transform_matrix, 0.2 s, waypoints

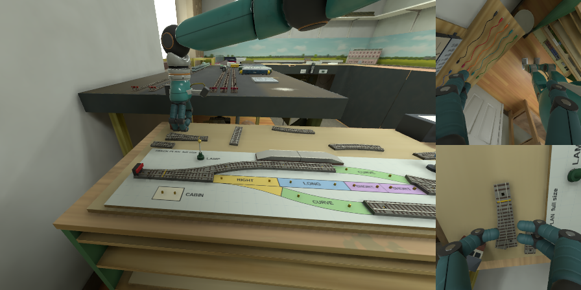R 588 -305 50, -2 2 -100, -63 78 3, 26, tips 0 -22 130, 12 21 130, -12 21 131. L 272 377 342, 0 0 -100, -9 -100 0, 126, tips 0 75 145, 12 -74 147, -12 -74 147. Base. Head -43 30. Camera 174 -62 255, 64 -59 -49, -68 -73 0
right matrix: -0.780 -0.626 -0.020 0.588 -0.626 0.779 0.019 -0.305 0.004 0.028 -1.000 0.050; gripper: 0.026; thumb: 0.000 -0.022 0.130; index: 0.012 0.021 0.130; middle: -0.012 0.021 0.131
left matrix: 0.996 -0.090 0.000 0.272 -0.090 -0.996 -0.004 0.377 0.000 0.004 -1.000 0.342; gripper: 0.126; thumb: 0.000 0.075 0.145; index: 0.012 -0.074 0.147; middle: -0.012 -0.074 0.147
base: 0.000 0.000 0.000
head: -0.752 0.516

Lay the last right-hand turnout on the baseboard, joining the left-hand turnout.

right matrix: -0.780 -0.625 -0.020 0.588 -0.626 0.780 0.013 -0.306 0.007 0.023 -1.000 0.048; gripper: 0.034; thumb: 0.000 -0.028 0.130; index: 0.012 0.027 0.130; middle: -0.012 0.027 0.131
left matrix: 0.996 -0.091 -0.001 0.272 -0.091 -0.996 -0.004 0.377 0.000 0.004 -1.000 0.342
head: -0.749 0.515
